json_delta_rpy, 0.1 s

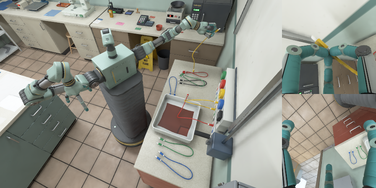R 218 -344 441, 0 0 -100, 57 82 0, 142, tips 0 -82 147, 71 41 147, -71 41 147. L 342 735 459, 55 72 -41, 59 -69 -42, 3, tips 0 10 133, 8 -5 129, -7 -6 134. Base. Camera 870 -338 1132, -52 33 -79, 62 78 -8

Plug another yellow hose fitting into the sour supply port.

{"left": {"position": {"x": 1.5, "y": 1.3, "z": 16.5}, "rotation": {"roll": 0.2, "pitch": -0.1, "yaw": 1.9}, "grip": 0.00}}
